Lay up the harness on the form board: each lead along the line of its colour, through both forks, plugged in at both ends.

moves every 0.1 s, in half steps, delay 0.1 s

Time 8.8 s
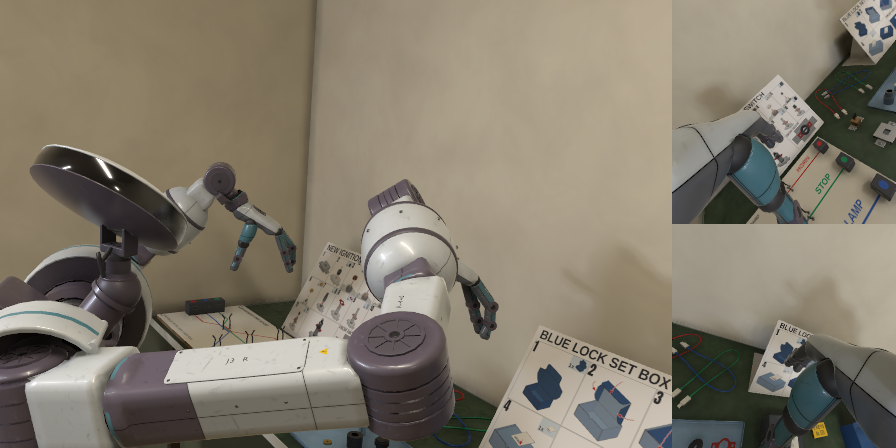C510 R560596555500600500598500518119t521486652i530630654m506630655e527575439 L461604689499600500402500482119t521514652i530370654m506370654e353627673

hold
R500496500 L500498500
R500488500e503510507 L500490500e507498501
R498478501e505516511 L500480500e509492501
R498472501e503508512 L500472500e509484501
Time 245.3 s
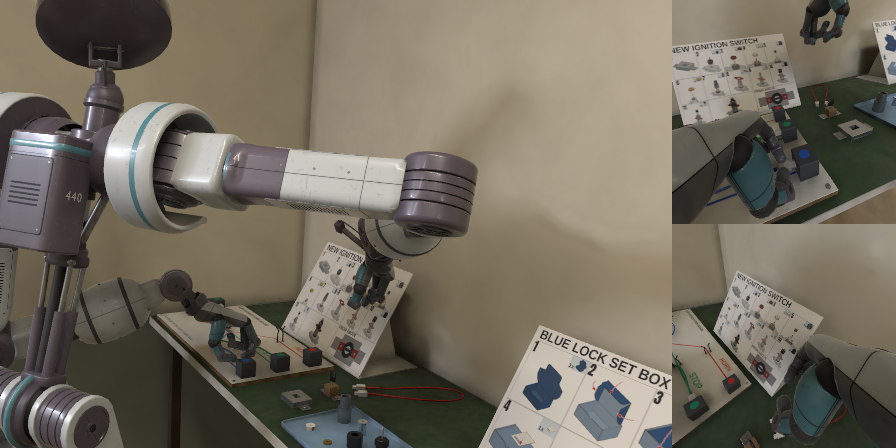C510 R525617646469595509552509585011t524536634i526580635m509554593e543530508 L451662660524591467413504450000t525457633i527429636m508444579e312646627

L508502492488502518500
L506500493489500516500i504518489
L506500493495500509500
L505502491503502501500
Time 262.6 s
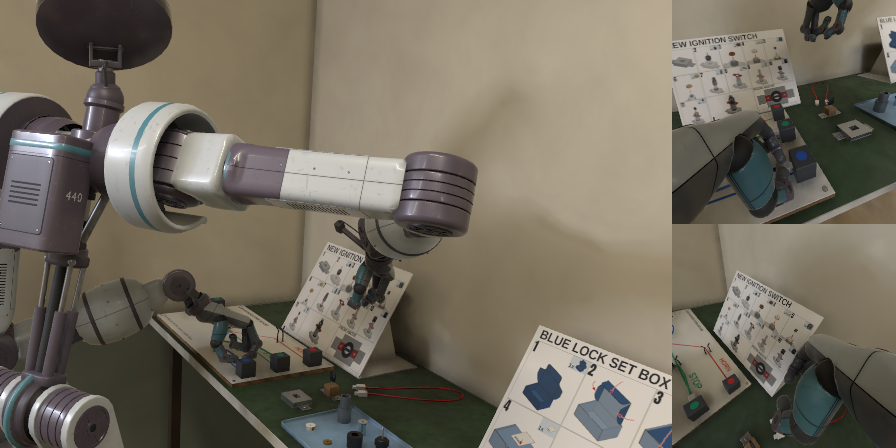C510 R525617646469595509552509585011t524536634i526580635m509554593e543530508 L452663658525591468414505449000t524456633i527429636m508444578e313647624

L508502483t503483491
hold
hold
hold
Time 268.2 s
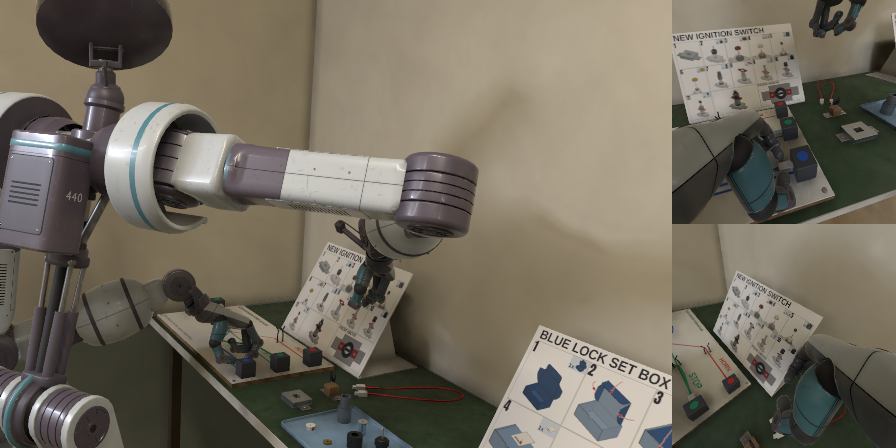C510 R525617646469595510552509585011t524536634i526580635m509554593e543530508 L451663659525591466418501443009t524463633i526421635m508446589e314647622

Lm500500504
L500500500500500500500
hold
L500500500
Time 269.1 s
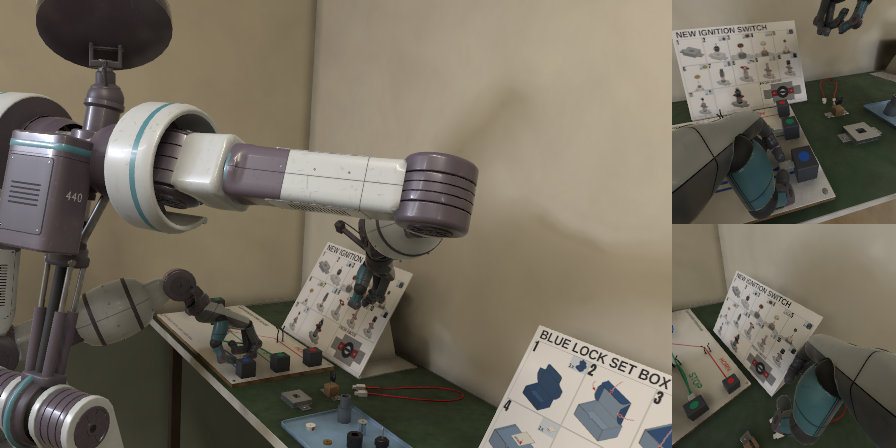C510 R525617646469595510552509585011t524536634i526580635m509554593e543530508 L451663659525591466419500442002t524459633i527426636m508446593e314647622

Lt500502500i500501500
Lt500499499i500503498m500500499
Lt501495497i501505496m500500496
Lt501492496i501507496
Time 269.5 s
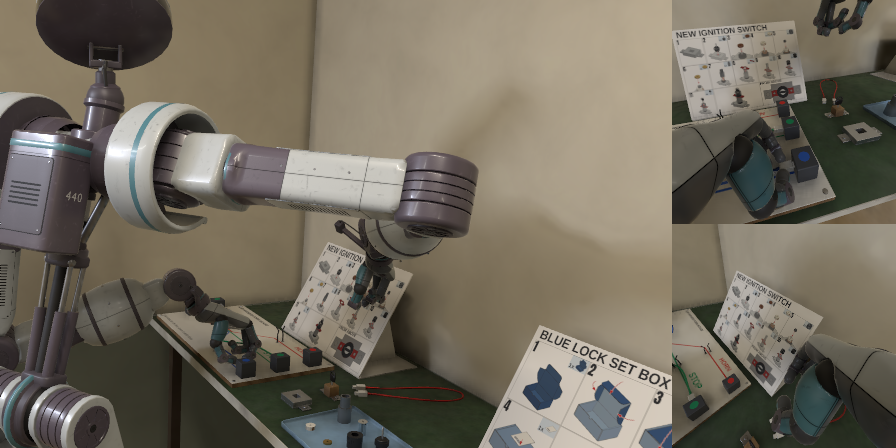C510 R525617646469595510552509585011t524536634i526580635m509554593e543530508 L451663659525591466419500442001t524459633i527428635m508446591e314647622

Lm500500496
Lt501492497i502508497m500500496
Lm500500496
Lm500500496
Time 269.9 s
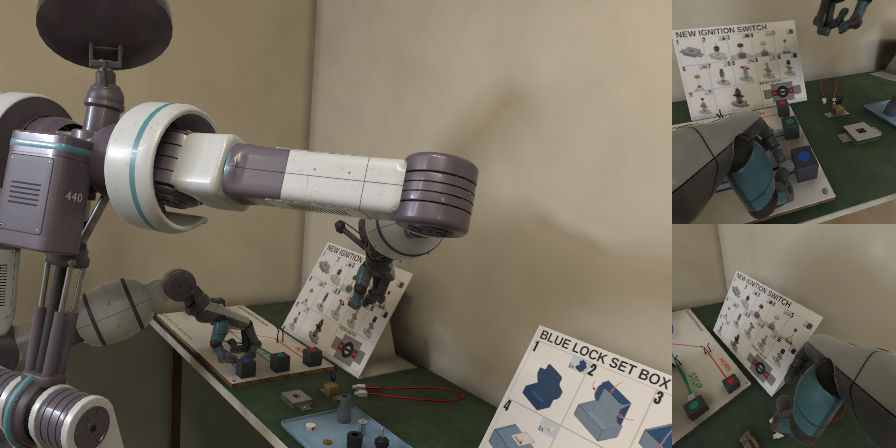C510 R525617646469595510552509585011t524536634i526580635m509554593e543530508 L451663659525591466419500442000t524457632i528428635m509446586e314647622

Li501508496m500500496
hold
Lm500500496
hold
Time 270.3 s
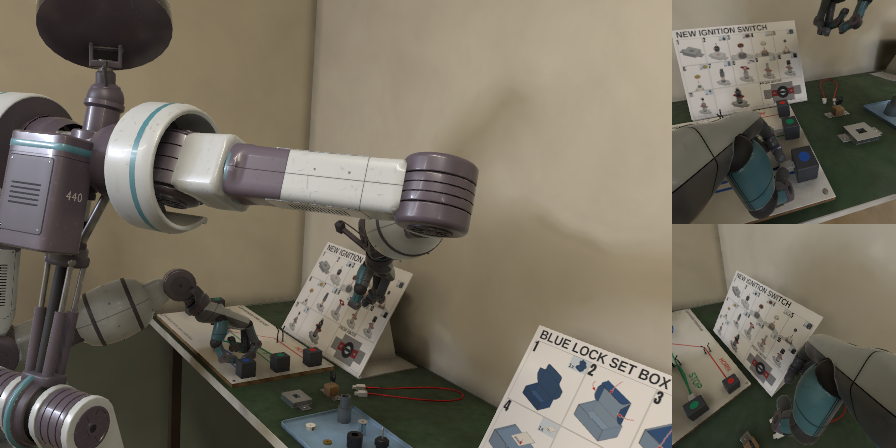C510 R525617646469595510552509585011t524536634i526580635m509554593e543530508 L451663659525591466419500442000t524457632i528428635m509446582e314647622

hold
L503500497t501488495i502512494m500499499
L504500494t502484492i503517490
L505500491t502483492
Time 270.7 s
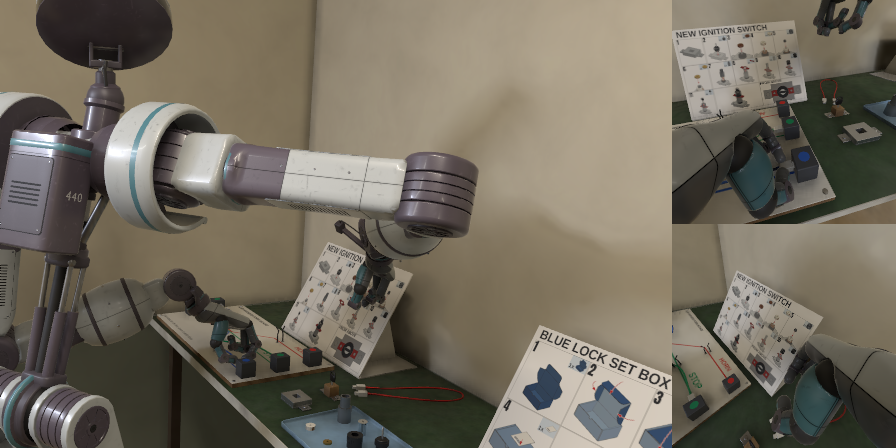C510 R525617646469595510552509585011t524536634i526580635m509554593e543530508 L452663659525591466419500442000t524457632i527428635m509445579e315648622

L506500489t503483492i503518490
L505500487
L505500487i503519489
L506498484507500501500
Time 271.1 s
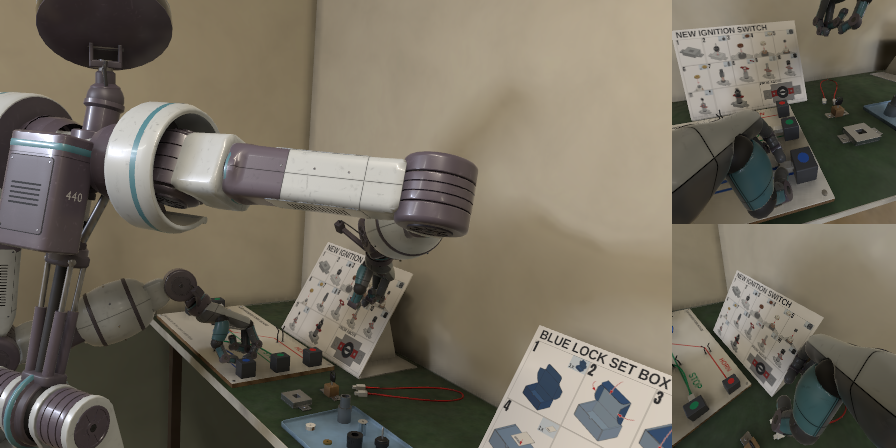C510 R525617646469595509552509585011t524536634i526580635m509554593e543530508 L452663659525591466419500441000t523456632i528428636m509445579e315648622

L506498484512500503500
L504498485509498501500
L503500486501496497500
L503502488496496495500
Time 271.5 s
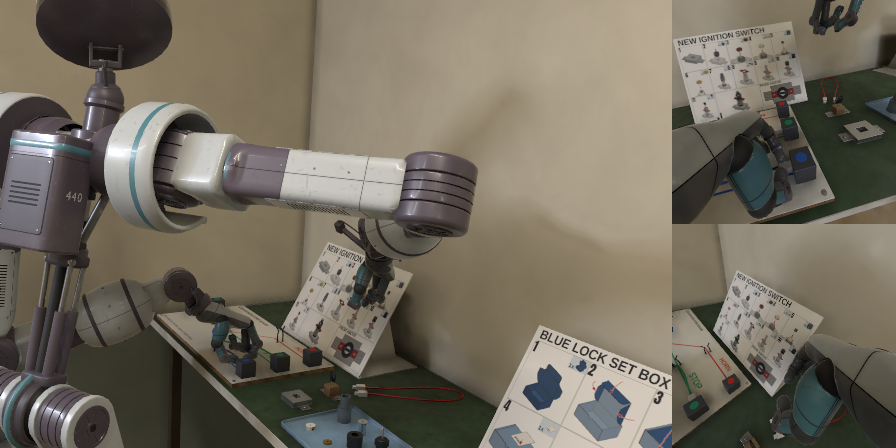C510 R525617646469595509552509585011t524536634i526580635m509554593e543530508 L452663658525592471420503440000t522456632i528428636m509445579e315648619

L503502488491496495500
L504504489488500497500
L506504489488504498500
L507504491489506500500
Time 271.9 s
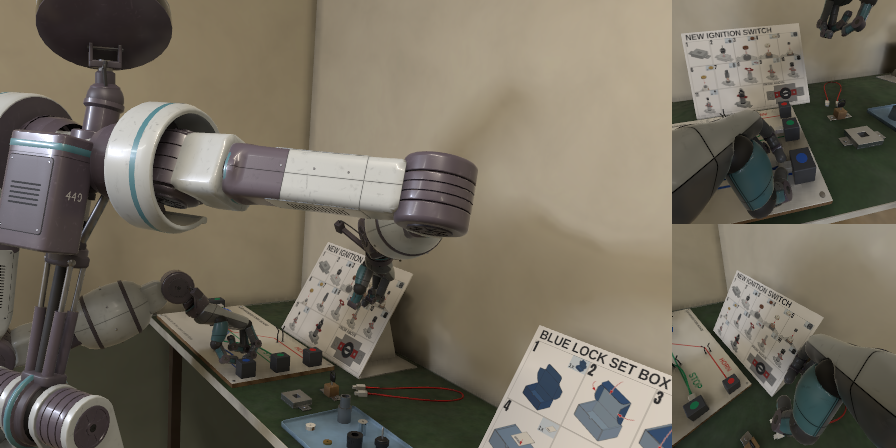C510 R525617646469595509552509585011t524536634i526580635m509554593e543530508 L452663658528589465421501439000t522456632i528428636m509445579e314648619

L507504491492508501500
L509502490497510503500
L509502490501510506500
L510500487504508505500
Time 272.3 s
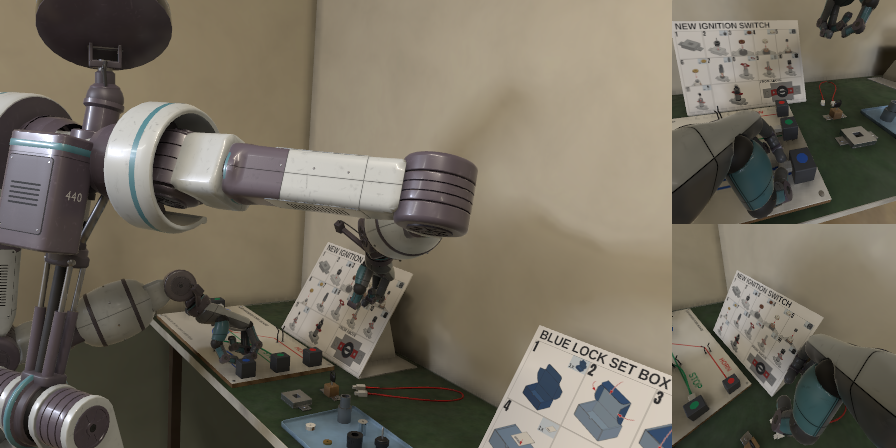C510 R525617646469595509552509585011t524536634i526580635m509554593e543530508 L452663658525588460418497443000t522457632i528428636m509445579e316647624

L510500487511506504500t505483492
L507498486512502503500
L507498486512500502500
L507498486509496501500
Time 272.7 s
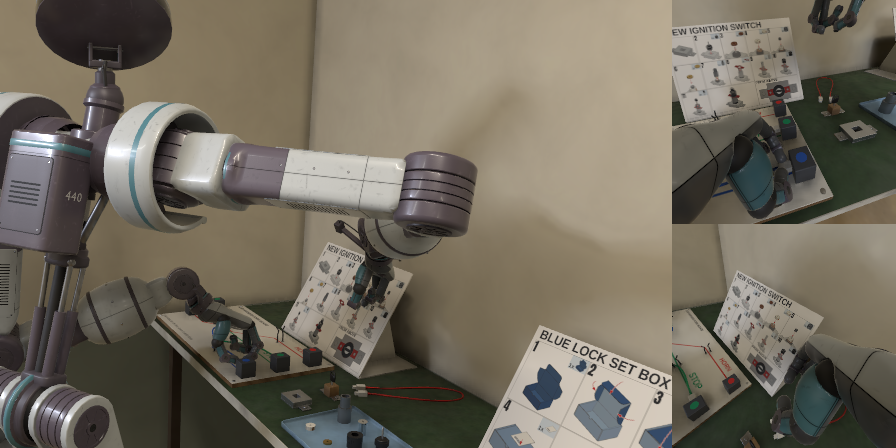C510 R525617646469595509552509585011t524536634i526580635m509554593e543530508 L452663658522592466417499444000t522457632i528428636m509445579e316647624

L507498486504494500500
L505500487497498497500
L506502489491500495500
hold
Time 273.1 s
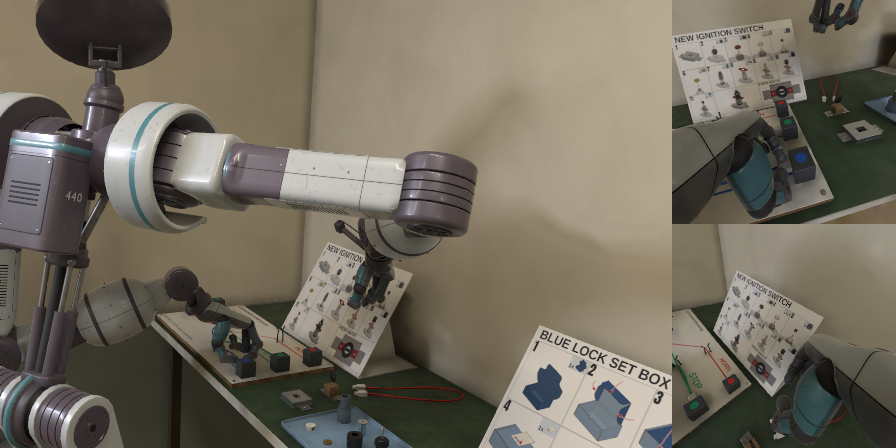C510 R525617646469595509552509585011t524536634i526580635m509554593e543530508 L452663658524592468419500442000t522457632i528428636m509445579e315648622

L506502489497502499500
hold
hold
hold
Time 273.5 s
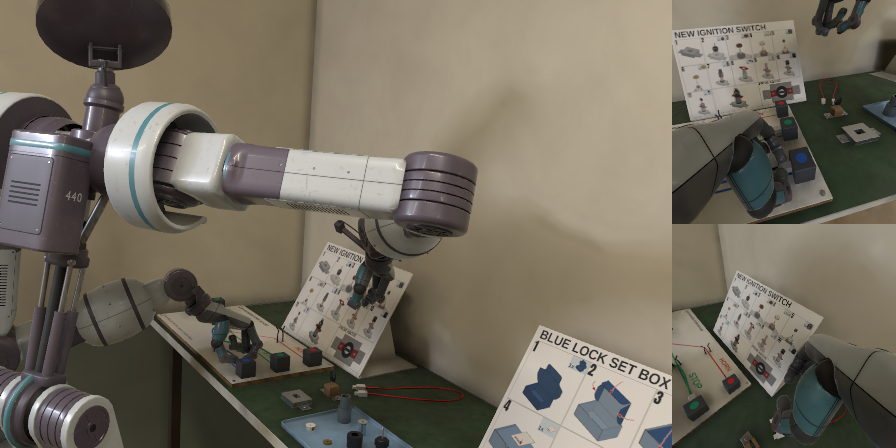C510 R525617646469595509552509585011t524536634i526580635m509554593e543530508 L452663658525591466419500442000t522457632i528428636m509445579e315648622

L503502492
L501502497
L498502501500500500500
L495502504
hold
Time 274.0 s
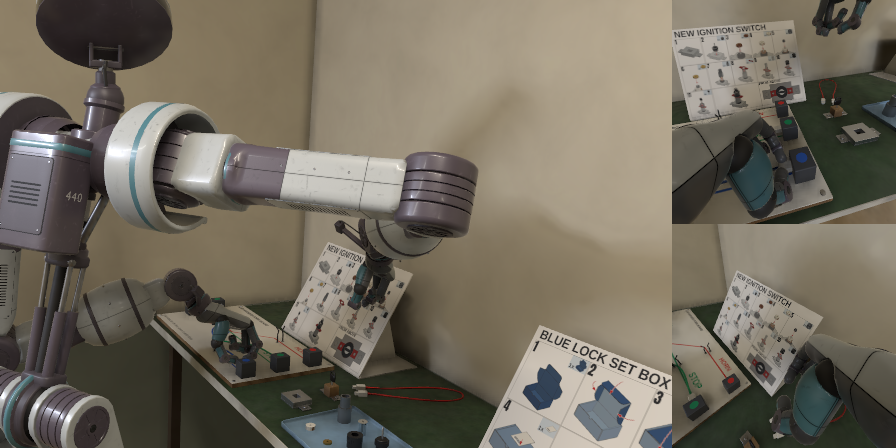C510 R525617645469595510552509585011t524536634i526580635m509554593e543530508 L452663658525590465419500442000t523457633i529428636m509445579e315647622

Lt503483491
hold
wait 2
L498500505t501491496i500510495
Lt501500500i500501500
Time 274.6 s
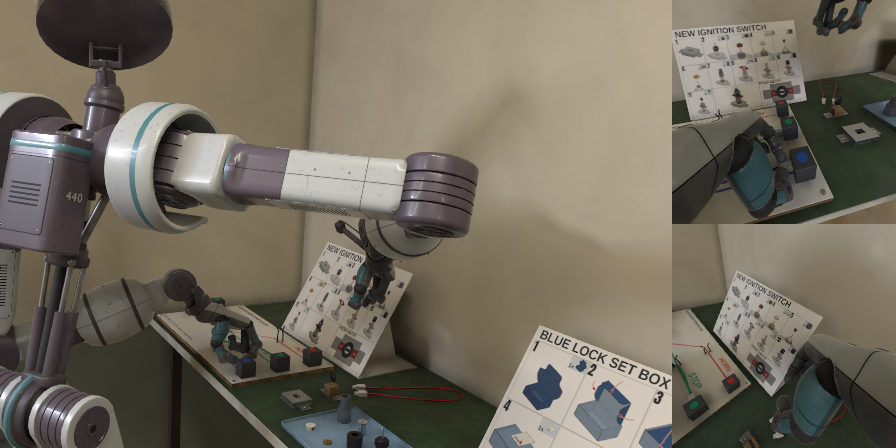C510 R525617646469595510552509585011t524536634i526580635m509554593e543530508 L452663658525591465419500442000t523457633i529429636m509445579e315647622

Lt500501500i500499500
hold
Lt500501499i501499499
hold
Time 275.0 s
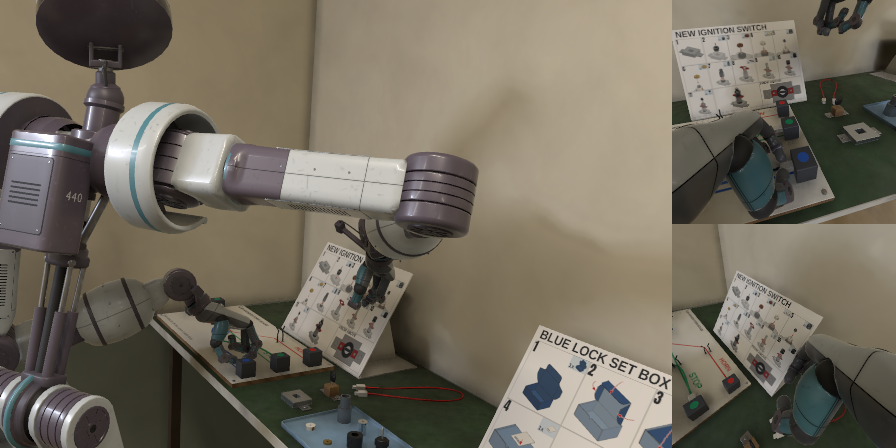C510 R525617646469595510552509585011t524536634i526580635m509554593e543530508 L451663659525591466419500442003t524459633i528427636m509445579e314647623

Lt500505500i500495500m500500501
Lt500508500i498492499m500501506
Lt500506501m500502509
Lt500501501i498497500m500501509
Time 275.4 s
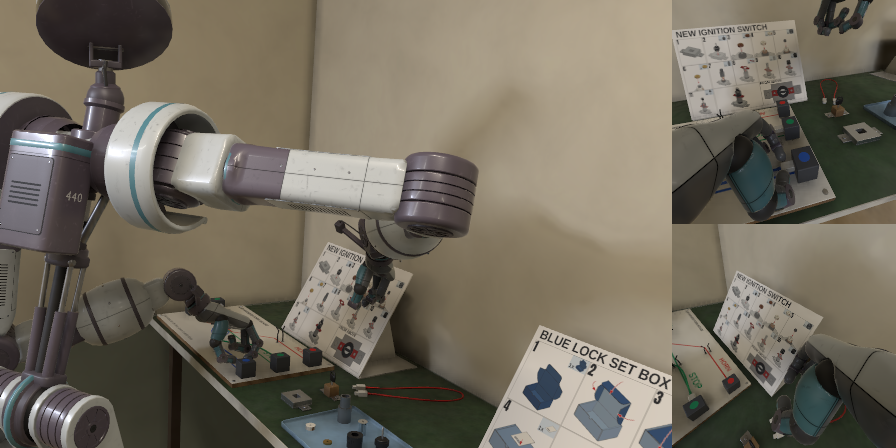C510 R525617646469595510552509585011t524536634i526580635m509554593e543530508 L451663659525591466419500442011t524465633i528421635m509446583e314647623

Lm500500507
Lm500499505
L499496498
L499486498
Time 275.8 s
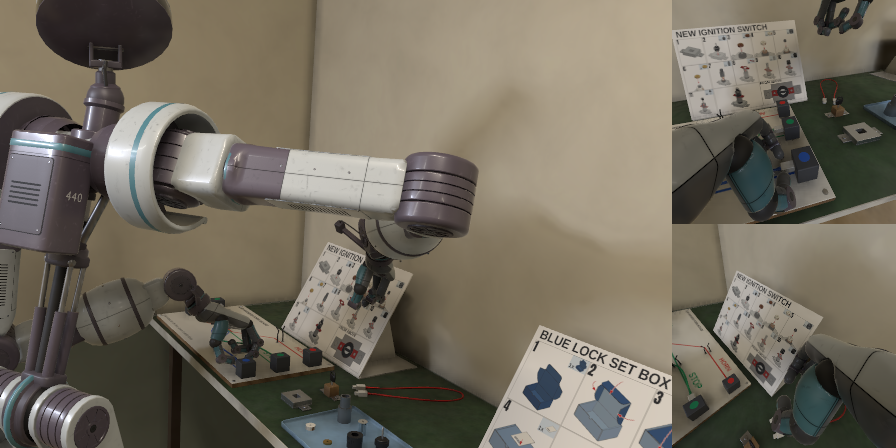C510 R525617646469595510552509585011t524536634i526580635m509554593e543530508 L451663659525591465419500442011t524464634i526419636m509446592e314647623

L500476500
L500468500
L500468500
L500476500
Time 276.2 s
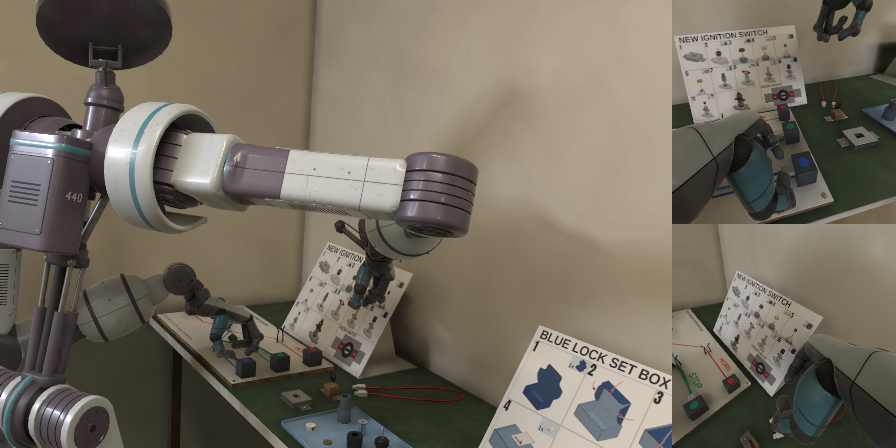C510 R525617646469595510552509585011t524536634i526580635m509554593e543530508 L451657659525591466419500442011t524464634i526419636m509446593e316647625

L500484500
hold
hold
hold
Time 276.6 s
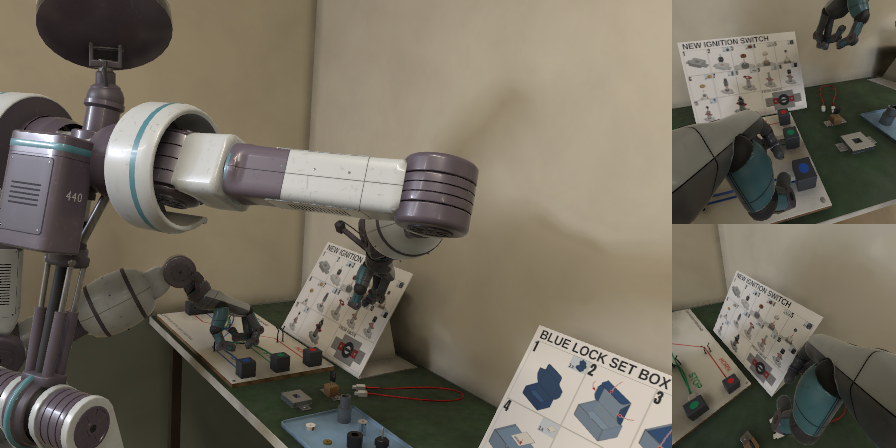C510 R525617646469595510552509585011t524536634i526580635m509554593e543530508 L451654659525591466419500442011t524464634i526419636m509446593e316647625

L493488503
L482476510501496497500
L460476524503492497500
L438486533502488495500
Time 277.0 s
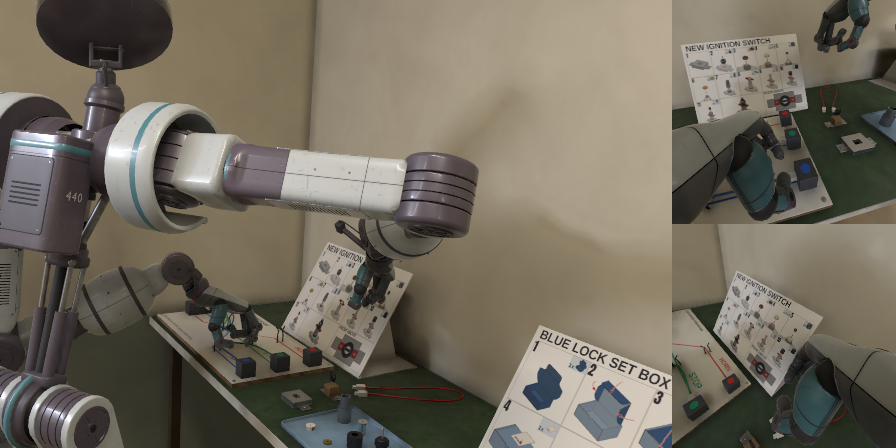C510 R525617646469595510552509585011t524536634i526580635m509554593e543530508 L449651660526590467420501440011t524464634i526419636m509446593e313646625

L420496543502486495500
L412506549502484495500
L410512550502484495500e412474464
L410518550504484494500e415472458
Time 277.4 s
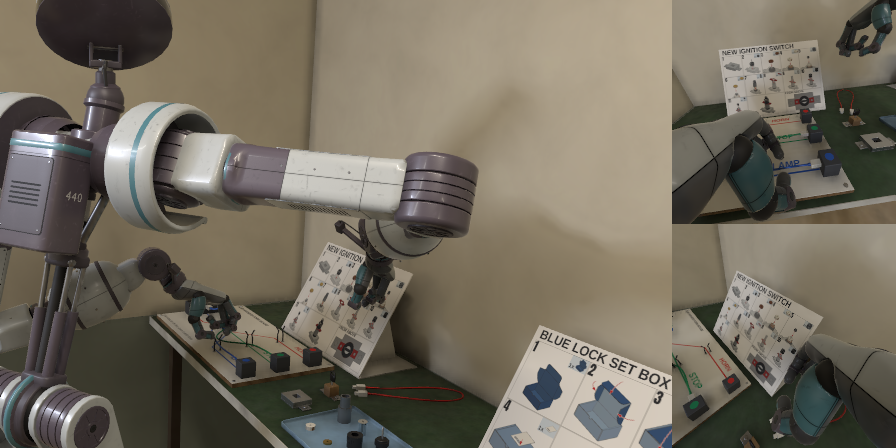C510 R525617646469595510552509585011t524536634i526580635m509554593e543530508 L429651672534590472428506431011t524464634i526419636m509446593e295642620

L410520550504482494500
L409522548504482494500
L412520549504482494500
L412524549504482494500
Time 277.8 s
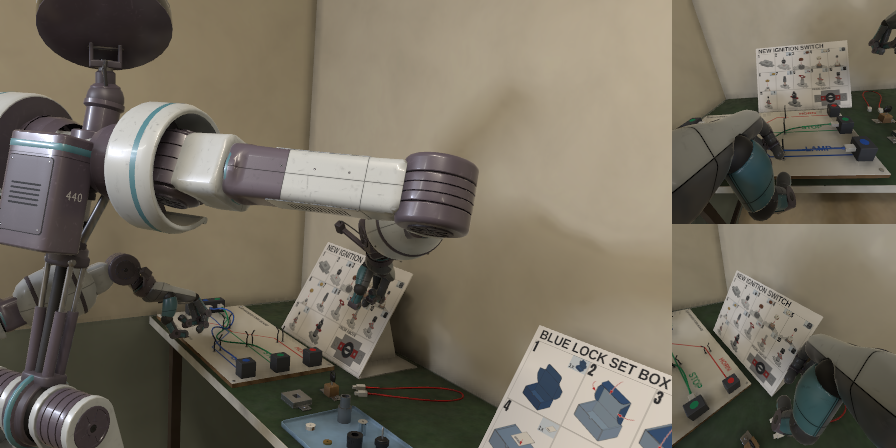C510 R525617646469595510552508585011t524536634i526580635m509554593e543530508 L411655683542588479438511422011t524464634i526419636m509446593e277634612

L412528549504482494500
L413528546505484496500
L424524541505486496500
L436520534505486496500
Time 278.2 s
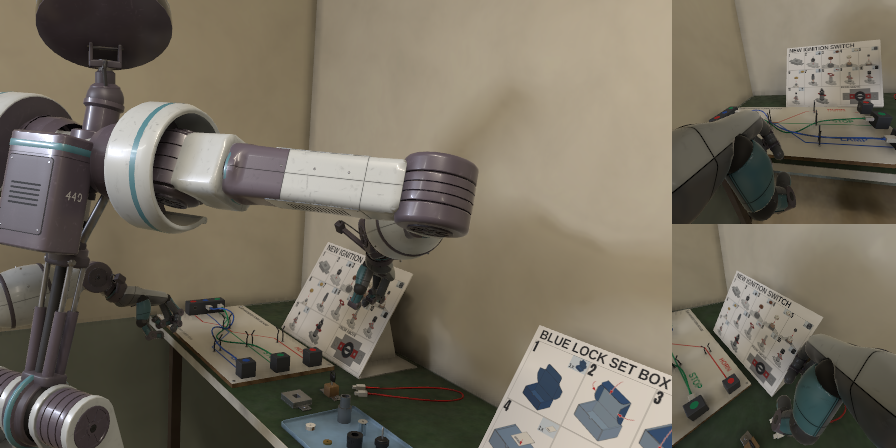C510 R525617646469595510552509585011t524536634i526580635m509554593e543530508 L394659693547587486447516417011t524464634i526419636m509446593e264626606

L452516525504490498500
L470510517502494499500
L487506510
hold
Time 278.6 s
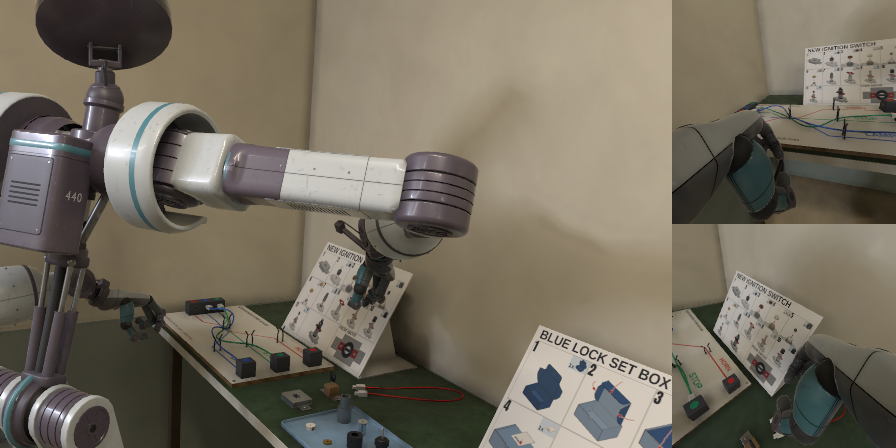C510 R525617646469595510552509585011t524536634i526580635m509554593e543530508 L386662698550586491453518414011t524464634i526419636m509446593e261623603

L500500500
hold
hold
R488502512500502500500i500499500 L488506507502494499500i500501499
R473506529502504499500t500503499i501497499m500500498 L475512517505490496500t501498499i500503499m500500499
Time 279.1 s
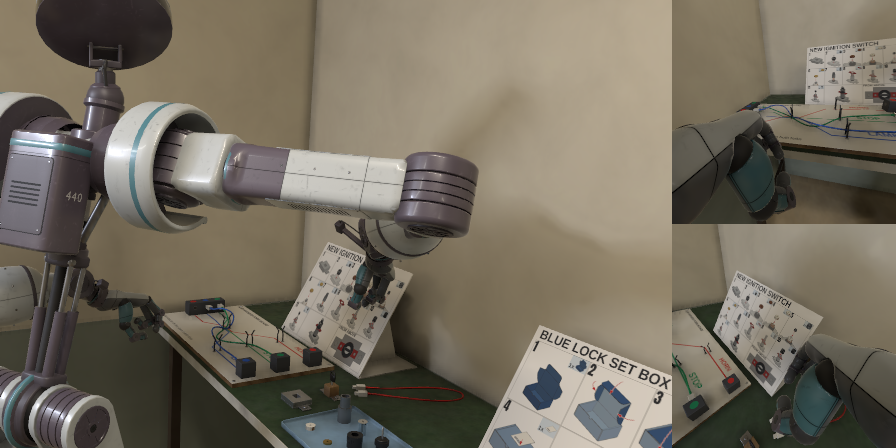C510 R525617646469595510553509585011t524536634i526580635m509554593e543531509 L385662698550586491453518414011t524464634i526419636m509446593e261623602

R456512545503506501500t500500499i500499500m499500500 L464520527506486493500t501499500i500501500m500500501
R443516559505508502500t500502499i500498499m500500499 L460522533505482491500t501499499i500501500m500500501
R432518570505510502500t499500500i500501500m500500501 L464520528504484494500t500496499i500503499m500500498
R428518575507512501500t500500501e524544592 L476514519505490496500t499500500i499500500m500500499
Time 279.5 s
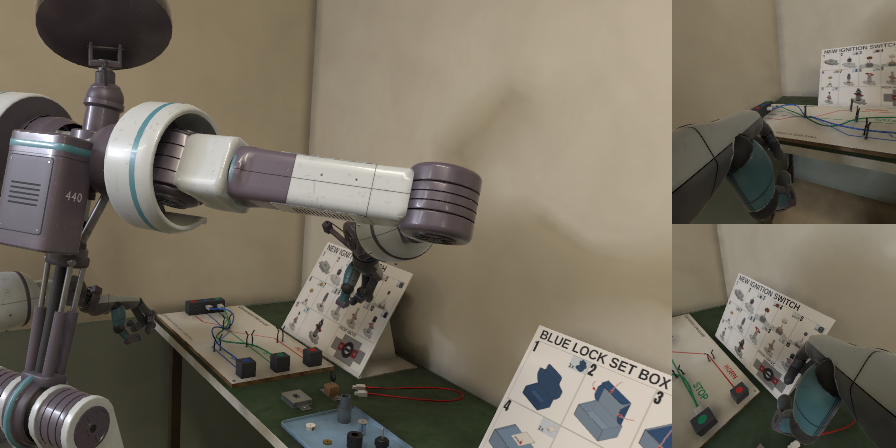C510 R515620657468594514557507582008t524538633i526578635m508554592e548538522 L378666704555584500464523410009t525463633i526421635m509446593e261623596

R426518575507512501500i500501501 L487506510504494498500i500499501m500500501
R424518576507512501500 Lt500502501i500498501m500500502
R424522576508512503500 Lm500500501
R426522575508510503500
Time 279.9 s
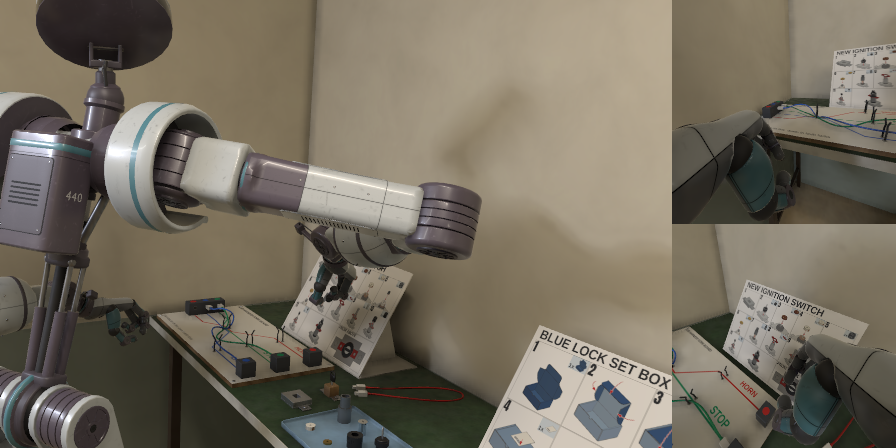C510 R499623674468592521564504577009t524537634i526579635m509554593e552549544 L375667707556583503468525409009t524463633i526421635m509446593e262623594

R426520575507510501500e495556609
R426520575507512501500e489556611
R426520575507512501500e480558611
R427522573506512499500e472562608
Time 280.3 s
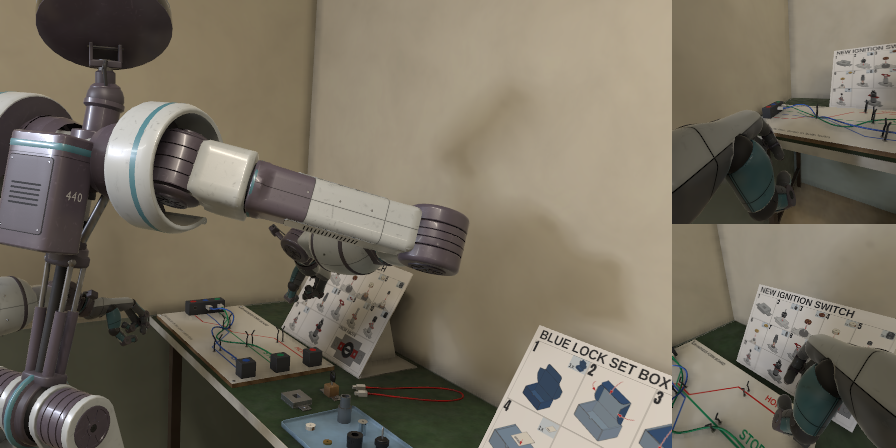C510 R483628691468591528570502572009t524537634i526579635m509554593e550562568 L375667706555583503468525409010t524463634i526421636m509446593e262623594

R429518574508512499500e466560604 L500498500499500498500
R428522570507512501500e460558600
R428522570507510501500e455556598
R431520571506510499500e449554594
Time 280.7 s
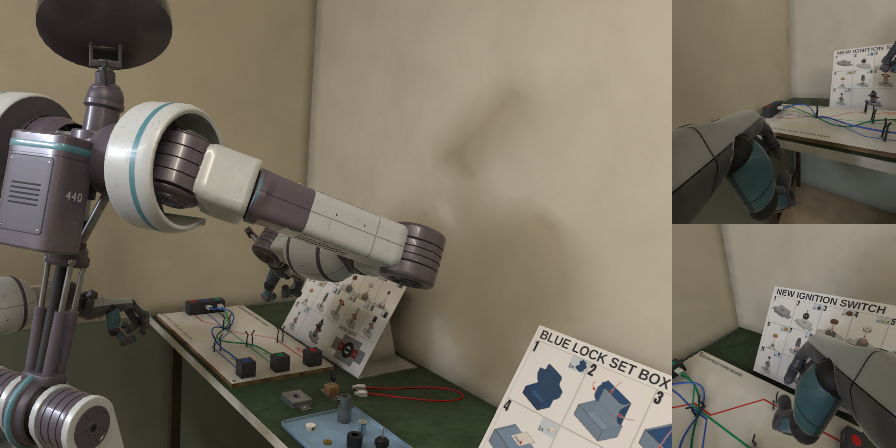C510 R465632709471588536576499565009t524537634i526579635m509554593e542574590 L375667706556583503468525409010t524463634i526421636m509446593e262623594

R430522569506512499500e443552590
R430520569507512501500e439548587
R432524569507510501500e437546582
R434524565506510499500e433544577 L500502500
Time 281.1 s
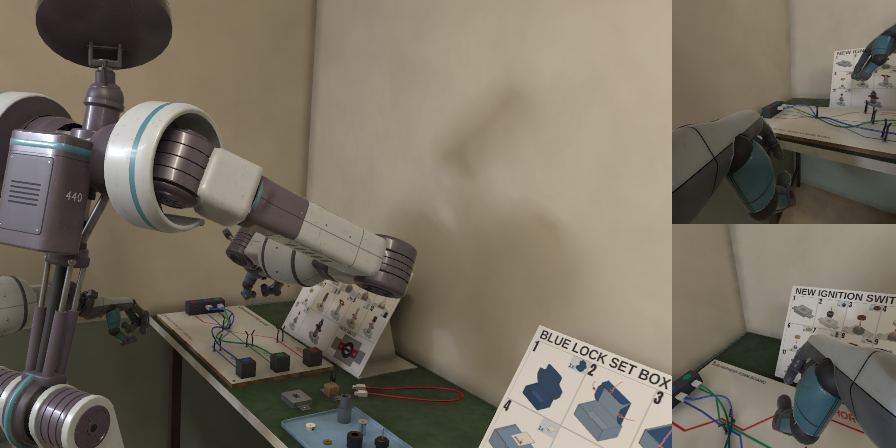C510 R451637725473587542581497558009t524537634i526579635m509554593e529585609 L375668706556583503468525409010t524463634i526421636m509446593e262623594

R437520566508512499500e431538571
R436522564506512499500e429534568
R437526562506510499500e427532564
R441524560506510499500e427530558
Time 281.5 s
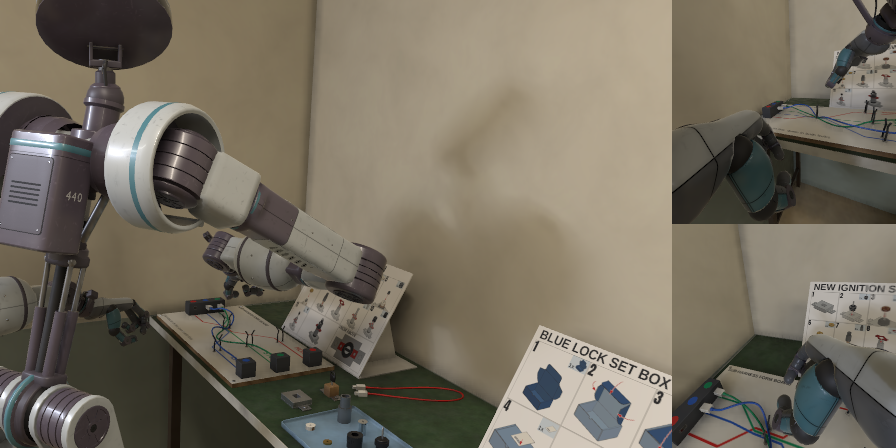C510 R439641738476585547585495552009t524537634i526579635m509554593e514592625 L376667706556583503468525409010t524463634i526421636m509446593e262623594

R442522558506508499500e427526553
R444522557506508499500e427522549
R449524553506510499500e428522546
R452526551504508500500e430520541
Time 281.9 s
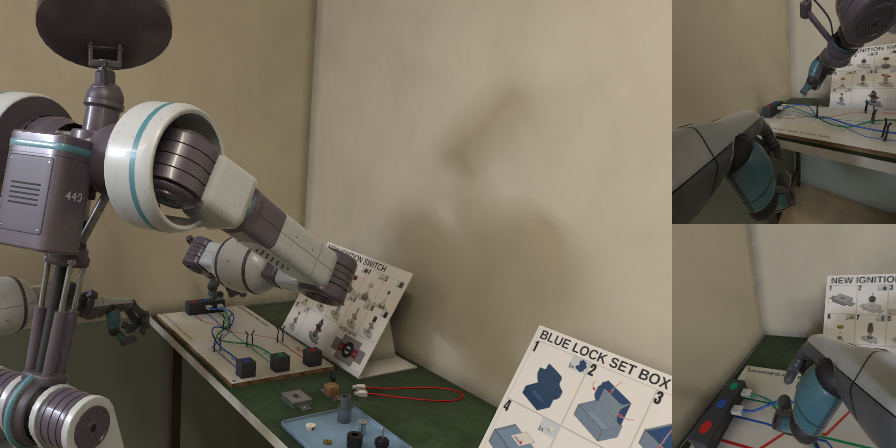C510 R425646752480582553589492545009t524537634i526579635m509554593e498597636 L376667706556583503468525409010t524463634i526421636m509446593e262623594

R455528548504506500500e434518535
R460526543504506500500e438512529
R471528530504506498500e450512521
R484524518
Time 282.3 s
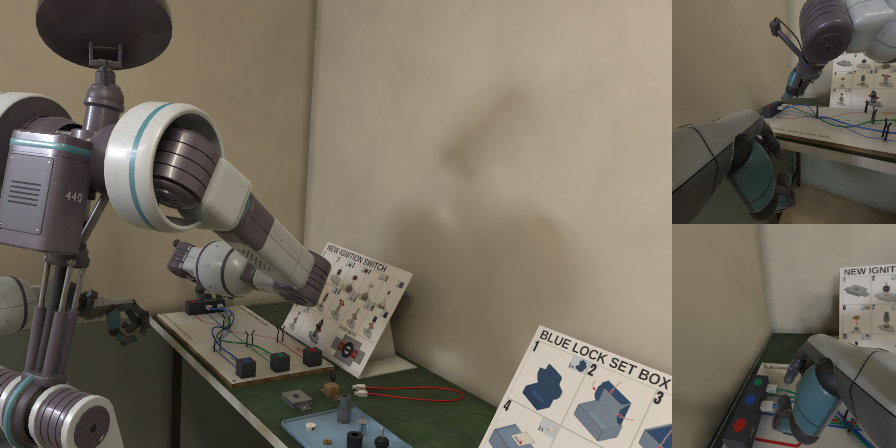C510 R417652761482581556591492541009t524537634i526579635m509554593e485600643 L376667707556583503468525409010t524463634i526421636m509446593e262623594

R494516507
R499502503
hold
hold
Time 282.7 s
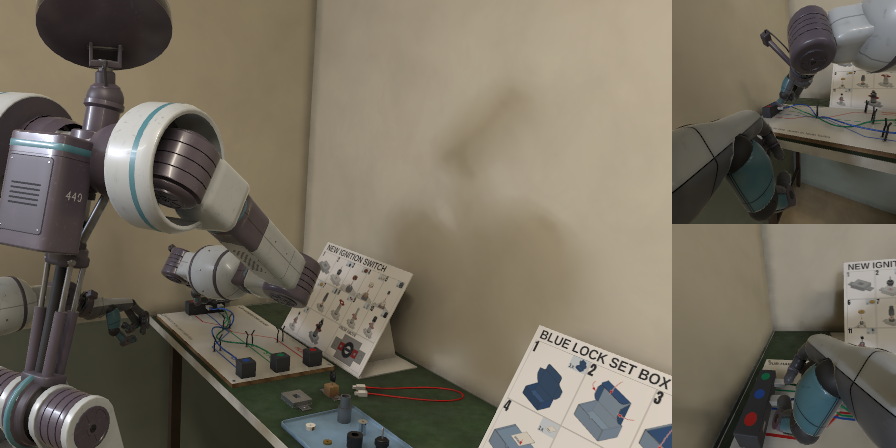C510 R416654763483581556591491540009t524537634i526579635m509554593e483601643 L376667706556583503468525409010t524463634i526421636m509446593e262623594

R500502500
hold
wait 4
L501498502
hold
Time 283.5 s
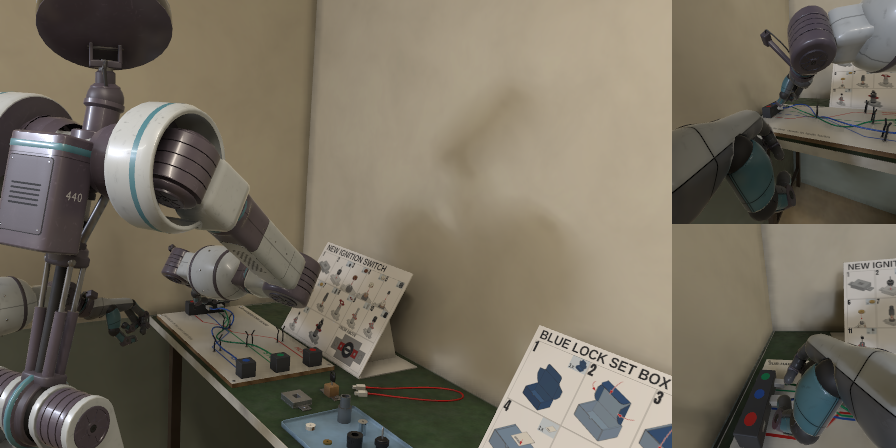C510 R416654763483581556591491540009t524537634i526579635m509554593e483601643 L376667707556583503468525409010t524463634i526421636m509446593e262623594

hold
hold
R499506503497498499500 L502500499
R498514505497496497500
R496518506497494497500
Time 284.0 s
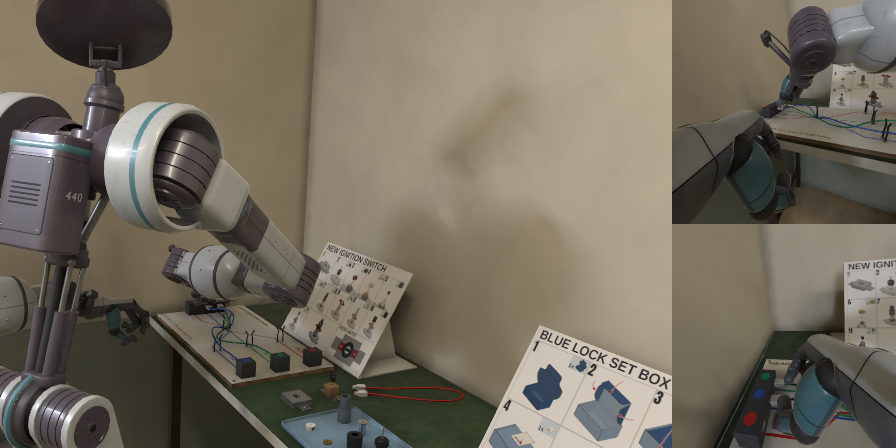C510 R415655763483582555591491541009t524537634i526579635m509554593e482601643 L376667707556583503468525409010t524463634i526421636m509446593e262624594

R496520506495494498500
R494518507
R494516507497498499500
R498510505
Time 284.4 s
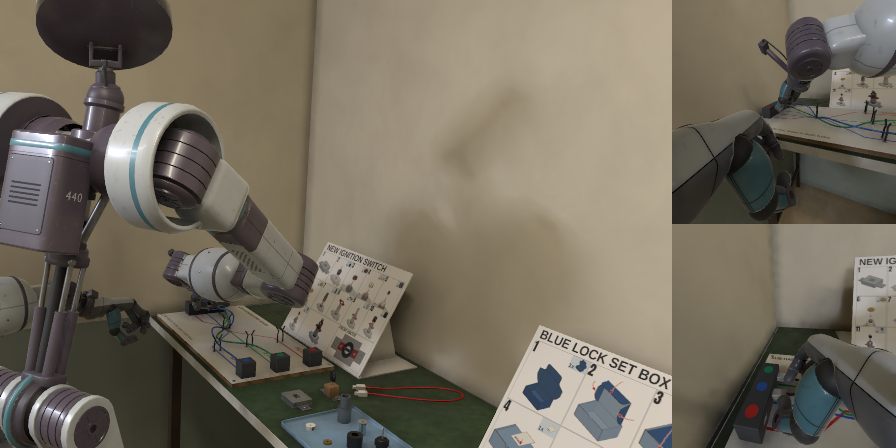C510 R414660765483584552589491545009t524537634i526579635m509554593e480602644 L376667707556583503468525409010t524463634i526421636m509446593e262624594

R499502503e500494504
hold
R500500500
hold
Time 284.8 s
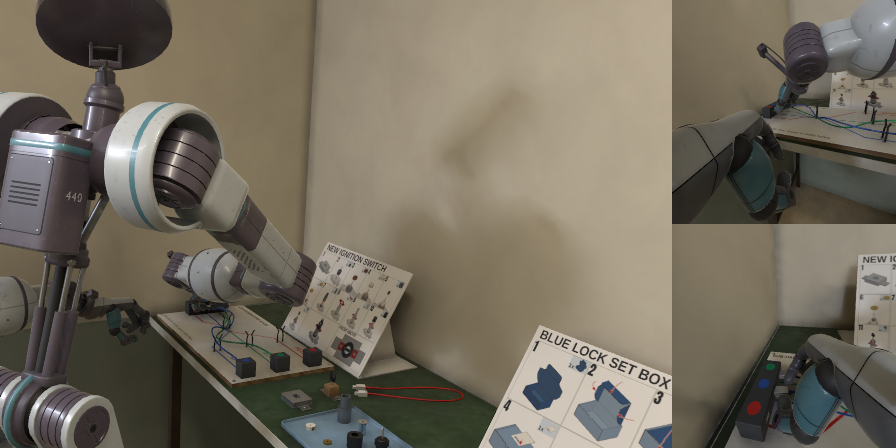C510 R414660765483584552589491545009t524537634i526579635m509554593e480601645 L376667707556583503468525409010t524463634i526421636m509446593e262624594

hold
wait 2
Rt500504500i500496500
Rt500505500i500495500
Ri501495500
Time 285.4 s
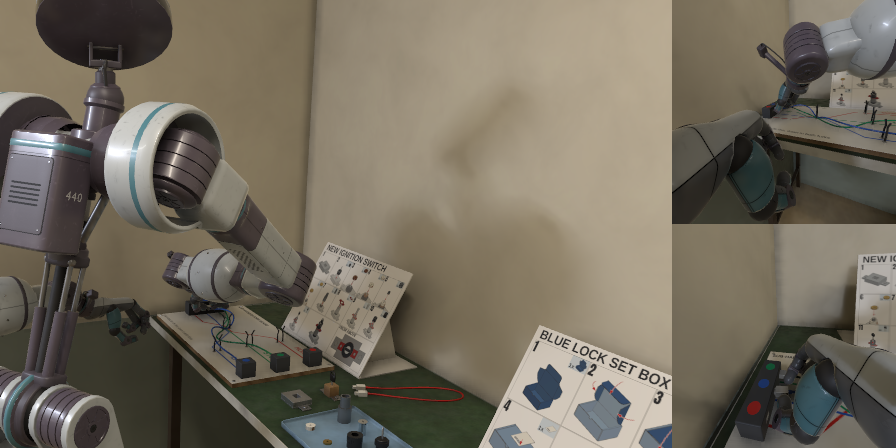C510 R414660765483584552589491545005t524540634i526576636m509554593e480601645 L376667707556583503468525409010t524463634i526421636m509446593e262624594

Rt500503500i501495500
Rt500502500i501495500
Rt500503500i500500499
Rt500501499i500497499
Rt501505497i501494497m500500497
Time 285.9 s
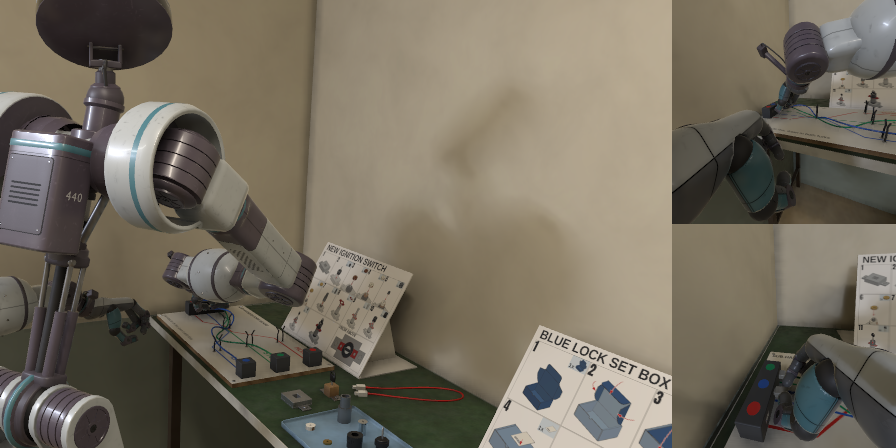C510 R414660765483584552589491545000t524543634i527574636m509554593e480601645 L376667707556583503468525409010t524463634i526421636m509446593e262624594

Rt501507496i502490496m500499496
Rt501508496m500500496
Ri501491496m500500496
Rm500500496
